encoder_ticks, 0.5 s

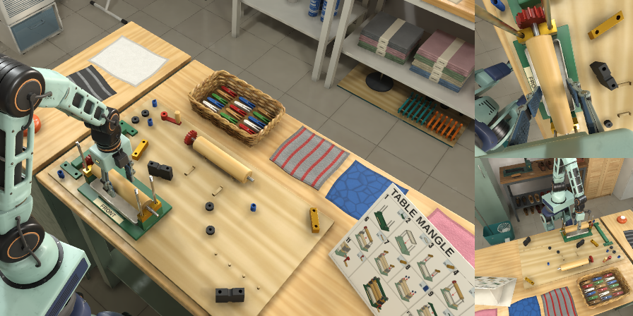R joints 22 16 17 135 -9 30 -69, 356 -39 99, 0 0 -100, 95 -32 0, 62. Torso joints 415. Base. Camera -270 -619 1253, 58 20 -79, 37 -93 3
2301,2229,2239,3589,1941,2387,1260,62,415,0,0,2048

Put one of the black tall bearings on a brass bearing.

2306,2160,2249,3547,1969,2498,1282,62,415,0,0,2048
